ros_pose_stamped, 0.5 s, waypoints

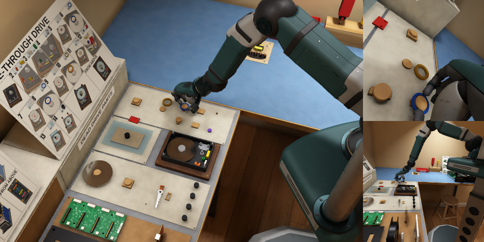R 571 298 5, 0 0 -100, 88 48 0, 16, tips 17 23 106, 17 66 108, 6 43 74. Base. Camera -340 606 1145, 59 -19 -79, -31 -95 0
pose: {position: {x: 0.5706, y: 0.2977, z: 0.0049}, orientation: {x: 0.508, y: 0.861, z: -0.001, w: 0.001}}
gripper: {position: 0.0165}
thumb: {thumb_x: 0.0167, thumb_y: 0.0231, thumb_z: 0.1065}
index: {index_x: 0.0173, index_y: 0.0659, index_z: 0.1082}
middle: {middle_x: 0.0063, middle_y: 0.0432, middle_z: 0.0737}
base: {forward: 0.0000, left: 0.0000, turn_left: 0.000}

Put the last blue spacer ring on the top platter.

pose: {position: {x: 0.5703, y: 0.2973, z: 0.0082}, orientation: {x: 0.508, y: 0.862, z: 0.000, w: 0.000}}
gripper: {position: 0.0008}
thumb: {thumb_x: 0.0170, thumb_y: 0.0260, thumb_z: 0.1052}
index: {index_x: 0.0182, index_y: 0.0620, index_z: 0.1065}
middle: {middle_x: 0.0063, middle_y: 0.0432, middle_z: 0.0707}
base: {forward: 0.0002, left: 0.0000, turn_left: 0.000}
